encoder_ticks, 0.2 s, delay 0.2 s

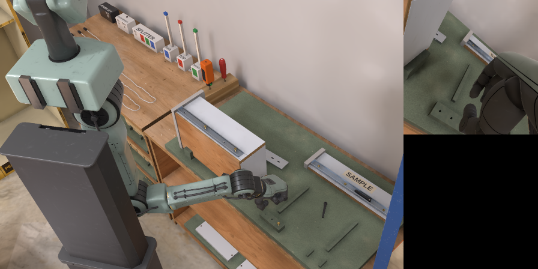R joints 73 -7 107 22 -71 -41, 282 -375 893, -3 -2 -100, 83 -56 -1, 4, tips 22 40 128, 24 73 130, 8 52 90, -13 48 80. Torso joints 794. Base. Camera -665 -580 2252, 64 28 -71, 27 -95 -13
2881,1970,3269,2296,1239,1576,4,22,40,128,24,73,130,8,52,90,-13,48,80,794,0,0,2048

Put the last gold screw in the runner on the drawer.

2944,2009,3121,2343,1324,1463,4,22,39,128,24,74,130,8,52,89,-13,48,80,794,0,0,2048
